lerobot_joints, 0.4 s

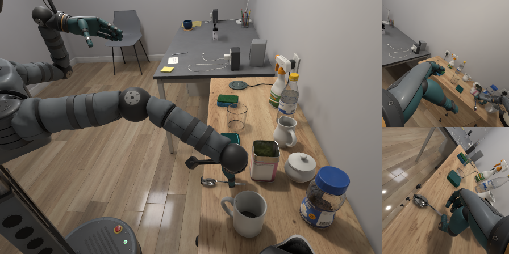R joints 93 24 124 49 -79 -79 -127, 494 -452 29, 9 -8 -99, 69 72 0, 11, tips 17 29 106, 17 66 108, 6 43 74, -10 40 66, -21 39 60. L joints 60 36 -8 133 69 -94 93, 401 63 382, 16 -86 -49, -99 -15 -6, 96, tips 15 12 123, 21 -106 124, 4 -106 125, -13 -107 122, -28 -104 102. Torso joints 683. Camera 137 -755 590, 47 64 -61, 77 -63 -7
{"right_j1.pos": 92.5, "right_j2.pos": 24.1, "right_j3.pos": 124.4, "right_j4.pos": 48.8, "right_j5.pos": -79.4, "right_j6.pos": -78.7, "right_j7.pos": -126.9, "right_grip.pos": 12, "right_thumb_x.pos": 17.2, "right_thumb_y.pos": 28.5, "right_thumb_z.pos": 106.3, "right_index_x.pos": 17.3, "right_index_y.pos": 65.8, "right_index_z.pos": 108.1, "right_middle_x.pos": 6.4, "right_middle_y.pos": 43.3, "right_middle_z.pos": 74.2, "right_ring_x.pos": -9.7, "right_ring_y.pos": 40.3, "right_ring_z.pos": 66.1, "right_little_x.pos": -21.3, "right_little_y.pos": 39.3, "right_little_z.pos": 59.7, "left_j1.pos": 60.3, "left_j2.pos": 35.5, "left_j3.pos": -8.4, "left_j4.pos": 133.4, "left_j5.pos": 68.9, "left_j6.pos": -94.0, "left_j7.pos": 93.5, "left_grip.pos": 100, "left_thumb_x.pos": 15.0, "left_thumb_y.pos": 12.0, "left_thumb_z.pos": 123.1, "left_index_x.pos": 21.1, "left_index_y.pos": -105.6, "left_index_z.pos": 124.2, "left_middle_x.pos": 4.0, "left_middle_y.pos": -106.2, "left_middle_z.pos": 125.3, "left_ring_x.pos": -12.6, "left_ring_y.pos": -106.9, "left_ring_z.pos": 121.5, "left_little_x.pos": -28.2, "left_little_y.pos": -104.3, "left_little_z.pos": 102.2, "t1.pos": 682.6}

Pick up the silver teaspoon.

{"right_j1.pos": 92.2, "right_j2.pos": 24.2, "right_j3.pos": 124.5, "right_j4.pos": 48.5, "right_j5.pos": -79.1, "right_j6.pos": -78.5, "right_j7.pos": -127.0, "right_grip.pos": 12, "right_thumb_x.pos": 17.0, "right_thumb_y.pos": 28.4, "right_thumb_z.pos": 106.4, "right_index_x.pos": 17.1, "right_index_y.pos": 65.9, "right_index_z.pos": 108.2, "right_middle_x.pos": 7.0, "right_middle_y.pos": 43.4, "right_middle_z.pos": 74.2, "right_ring_x.pos": -9.7, "right_ring_y.pos": 40.3, "right_ring_z.pos": 66.2, "right_little_x.pos": -21.1, "right_little_y.pos": 39.4, "right_little_z.pos": 59.8, "left_j1.pos": 60.3, "left_j2.pos": 35.5, "left_j3.pos": -8.4, "left_j4.pos": 133.4, "left_j5.pos": 68.9, "left_j6.pos": -93.9, "left_j7.pos": 93.5, "left_grip.pos": 100, "left_thumb_x.pos": 15.0, "left_thumb_y.pos": 12.0, "left_thumb_z.pos": 123.1, "left_index_x.pos": 21.1, "left_index_y.pos": -105.6, "left_index_z.pos": 124.2, "left_middle_x.pos": 4.0, "left_middle_y.pos": -106.2, "left_middle_z.pos": 125.3, "left_ring_x.pos": -12.6, "left_ring_y.pos": -106.9, "left_ring_z.pos": 121.5, "left_little_x.pos": -28.2, "left_little_y.pos": -104.3, "left_little_z.pos": 102.2, "t1.pos": 682.6}
